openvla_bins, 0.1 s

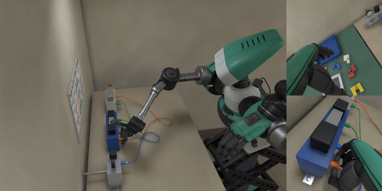R -112 236 1299, -29 84 46, -12 -51 85, 4, tips 16 34 105, 18 60 109, 7 45 63, -10 43 56, -22 42 51. L 289 160 769, 3 84 54, 97 -15 18, 96, tips 15 12 123, 21 -106 124, 4 -106 125, -13 -107 122, -28 -104 102. Base. Camera 939, -3 -84 -54

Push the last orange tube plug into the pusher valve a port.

128 128 128 128 128 128 23 129 126 127 128 130 128 128 128 128 128 128 128 128 128 128 128 128 128 128 128 128 255 128 128 128 128 128 128 128 128 128 128 128 128 128 128 128 128 128 128
